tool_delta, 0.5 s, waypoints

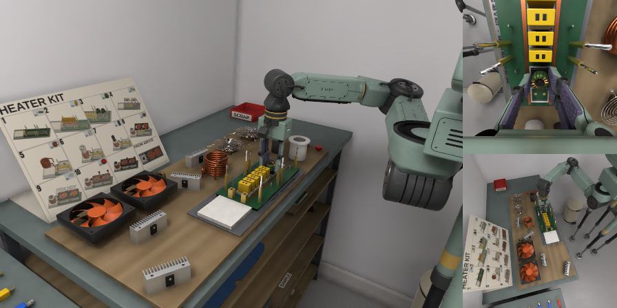R 137 455 912, 0 100 0, -84 0 54, 31. Base. Camera 514, 2 42 91, 100 -4 0

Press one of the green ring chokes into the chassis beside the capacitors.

R500500515500500500491 B500500500
